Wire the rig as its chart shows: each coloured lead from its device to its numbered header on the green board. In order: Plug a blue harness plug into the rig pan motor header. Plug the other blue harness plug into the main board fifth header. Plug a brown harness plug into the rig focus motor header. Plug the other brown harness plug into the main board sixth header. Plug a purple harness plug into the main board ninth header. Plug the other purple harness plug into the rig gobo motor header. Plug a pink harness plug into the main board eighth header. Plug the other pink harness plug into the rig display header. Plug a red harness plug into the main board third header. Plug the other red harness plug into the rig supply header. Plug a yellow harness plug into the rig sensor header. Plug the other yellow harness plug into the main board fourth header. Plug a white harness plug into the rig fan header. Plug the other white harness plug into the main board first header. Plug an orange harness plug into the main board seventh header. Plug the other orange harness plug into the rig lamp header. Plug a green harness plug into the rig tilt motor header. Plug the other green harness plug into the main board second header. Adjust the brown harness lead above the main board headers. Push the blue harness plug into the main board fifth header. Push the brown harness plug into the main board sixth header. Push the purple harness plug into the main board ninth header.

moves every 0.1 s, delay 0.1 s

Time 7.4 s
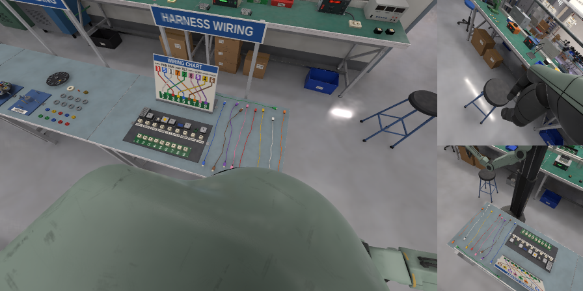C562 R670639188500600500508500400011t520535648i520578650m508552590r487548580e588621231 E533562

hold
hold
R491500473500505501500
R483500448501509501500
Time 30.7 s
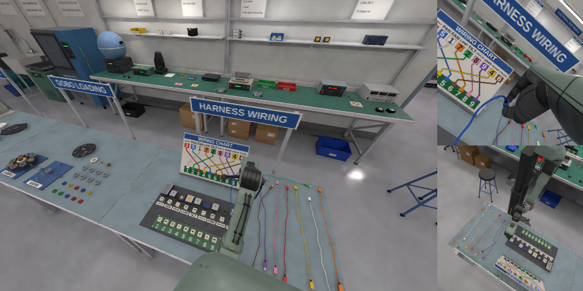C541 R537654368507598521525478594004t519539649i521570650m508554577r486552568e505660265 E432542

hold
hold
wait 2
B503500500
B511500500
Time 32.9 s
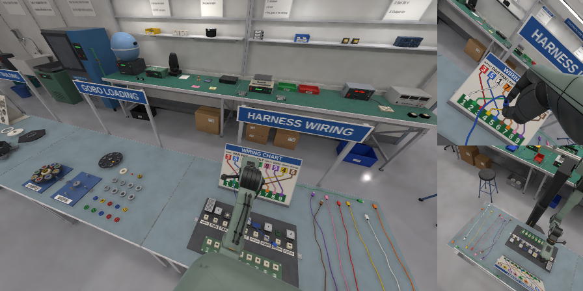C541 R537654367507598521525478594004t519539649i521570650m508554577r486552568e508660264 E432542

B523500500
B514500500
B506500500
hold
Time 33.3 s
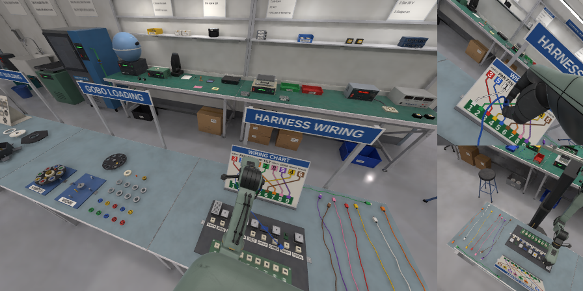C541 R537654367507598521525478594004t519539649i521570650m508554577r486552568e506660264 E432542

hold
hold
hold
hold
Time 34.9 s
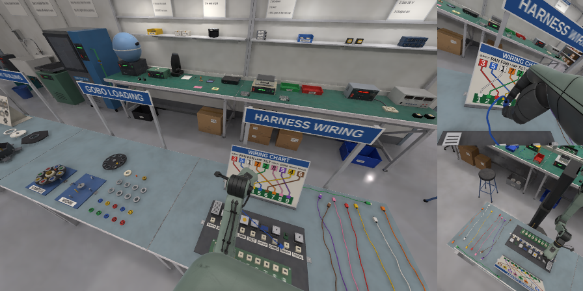C541 R531665359490597520570492571004t519539649i521570650m508554577r486552568e499662257 E432542

R486526478501532511500t502514496i502487495r500500499
R485526478502531509500t502515496i502485495
R484526478502531507500t502516495
R483526478503530504500
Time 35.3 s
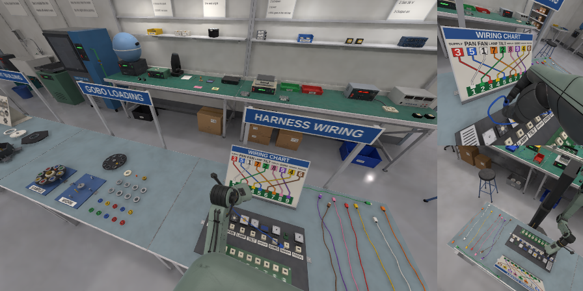C541 R524676349486595529595504531003t519540649i521569650m508554576r486552567e494665247 E432542

R483526478504528502500i503485494
R483526478505527500500
R483526478507525496500
R482527478507523494500
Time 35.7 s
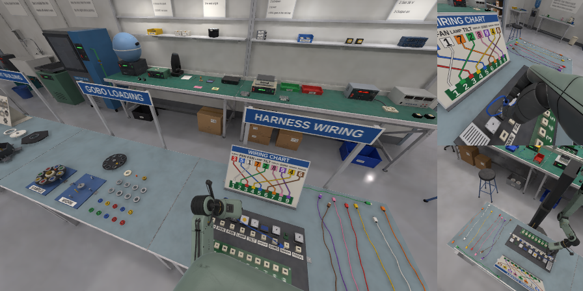C541 R517687340500592540599505489003t519540649i522569650m508554576r486552567e491666238 E432542

R483533480508519493500
R485541483508515491500
R490540488506510493500t503513496i501487496
R495531495t503511497i501489497
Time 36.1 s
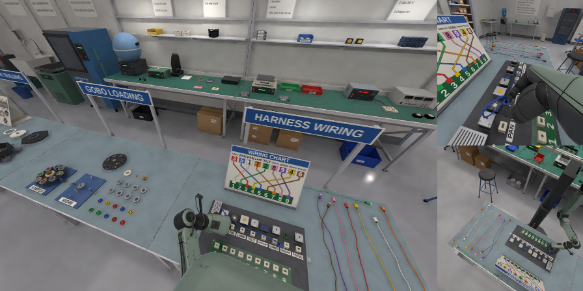C541 R511702332524584548593495463003t519540649i522569650m508554576r486552567e491666231 E432542

R499518499500501501500t503513496i502487496
R500507500t502514496i502485495
Rt502513496i502486495
Rt501508498i501491497
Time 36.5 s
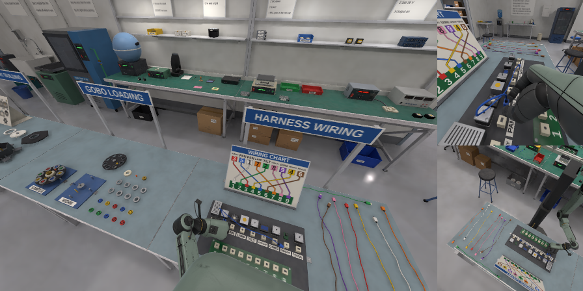C541 R511709331525584549592495460003t519540649i521570650m508554576r486552567e491666230 E432542

Rt501506499i501493498
R498503503t502509498i502490497
R494510506t502510497
R492514507500500501500t502511497
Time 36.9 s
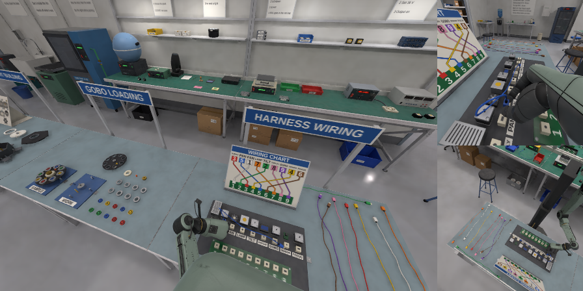C541 R510710332525584548592496460003t519540649i522570650m508554576r486552567e491666231 E432542

R493515506501500501500
R496511504
R499507501
hold
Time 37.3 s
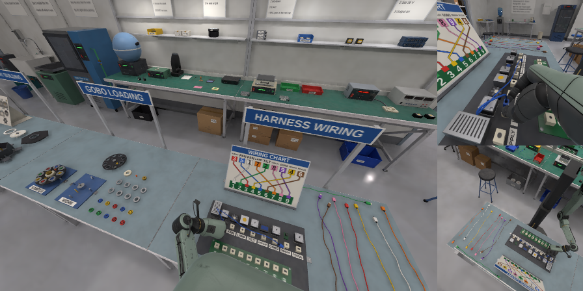C541 R508716335524584549592497460003t519540649i522570650m508554576r486552567e490666233 E432542

hold
R500500500
hold
hold
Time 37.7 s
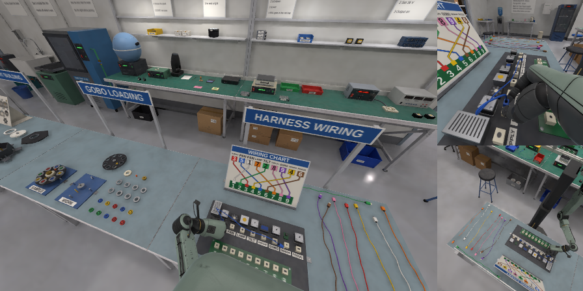C541 R508716334524584549592497460003t519540649i522570650m508554576r486552567e490666233 E432542

hold
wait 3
R501501500500500501500
R501502500
R501503499500500501500
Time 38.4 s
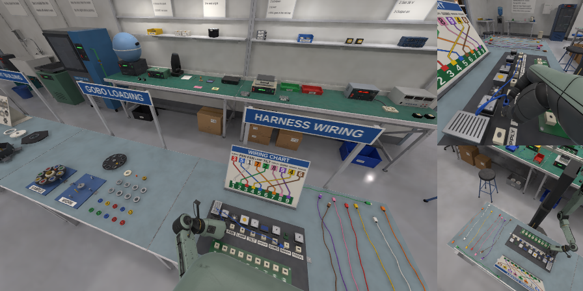C541 R508717334524584549592497460003t519540649i522570650m508554576r486552567e490666233 E432542

R501503500
R501502500
R501502500
hold
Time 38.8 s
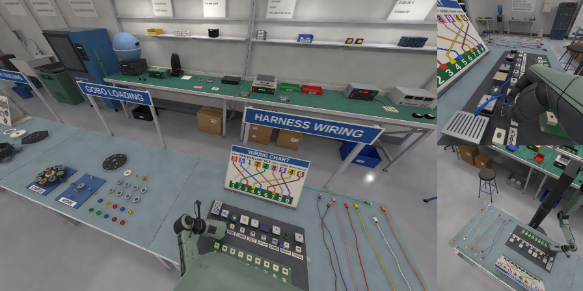C541 R508718334523584549592498460003t519540649i522570650m508554576r486552567e490666233 E432542

R500503500
R500504500t502512496i502487495
R500504501t502515496i502485495
Rt502517495i502484494
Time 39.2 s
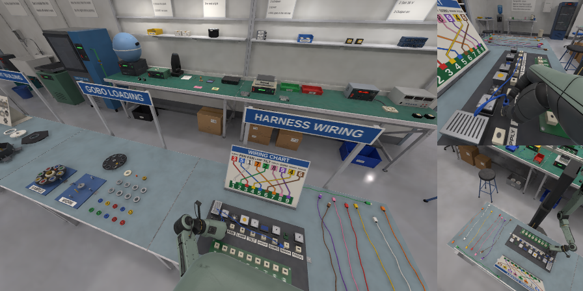C541 R508718334523584549592498460003t520540649i522569650m508554576r486552567e490666233 E432542

Rt502520494i502482494
Rt502522492i503480492
Rt503523492i504479492
Rt503522492
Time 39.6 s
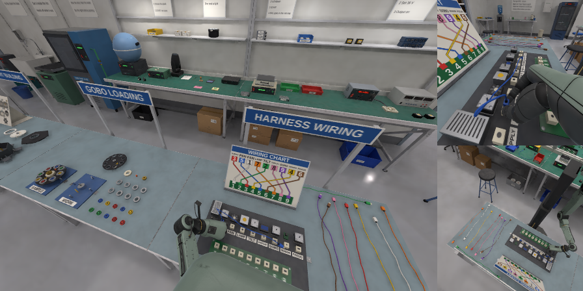C541 R508718335523584550592498460002t519540649i522569650m508554576r486552567e490666233 E432542

R500500500
R500497500
R499494500
R498493500t502515495i501484494
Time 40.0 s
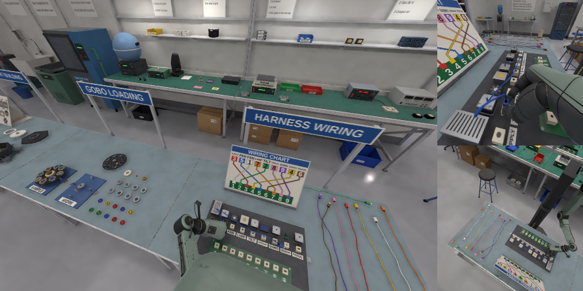C541 R508718334523584549592498460002t519541648i523569650m508554576r486552567e490666233 E432542

Rt502509498i500490497
R500500501
hold
R500501500
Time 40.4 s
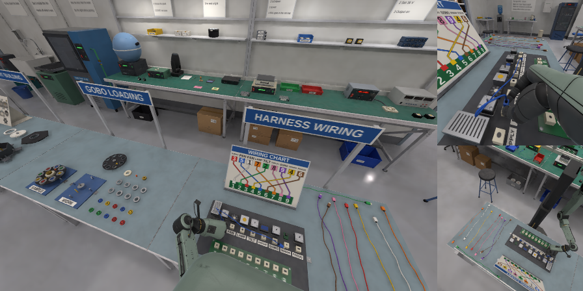C541 R508716334523584549592498460003t519540649i522570651m508554576r486552567e490666233 E432542

hold
hold
R501501499501502501500
R501502499501503502500
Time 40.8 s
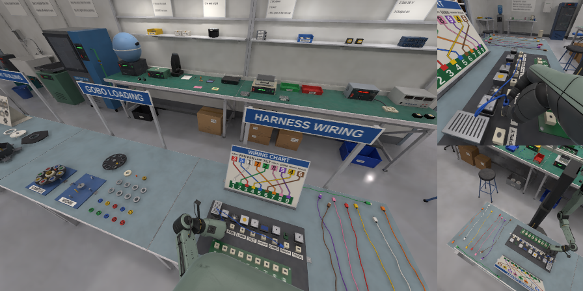C541 R508717334523584549592498460003t519540649i522570651m508554576r486552567e490666233 E432542

R501502500501502501500
R502502500
R501502500
R501502500
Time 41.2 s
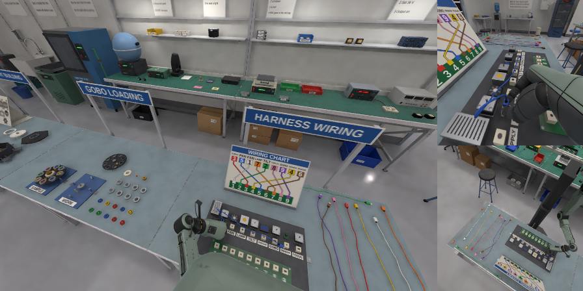C541 R508718334523584550591500458003t519540649i522570651m508554576r486552567e490666233 E432542

R500502500
R500503500
R500504500t502512497i501489496
R500504500t502514496i502487495
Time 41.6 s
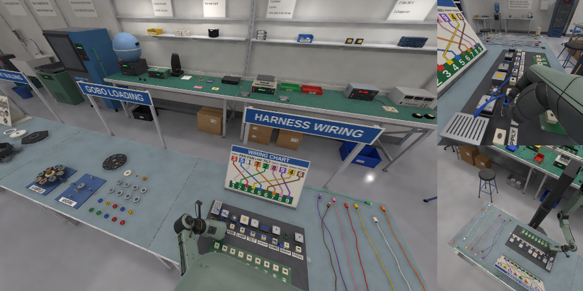C541 R508718334523583550591500458003t520540649i522569650m508554576r486552567e490666233 E432542

Rt502516495i502485494
Rt503519494i503483494
Rt503521493i503481493
Rt503523492i504479492
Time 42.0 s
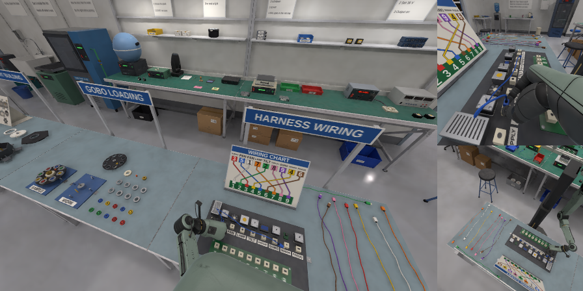C541 R508718334523583550591500458003t520540649i522569650m508554576r486552567e490666233 E432542

R501503501t503526491i504476490
R501505501t503528489i504474488
R501507501t504529489i505473488
R501508501
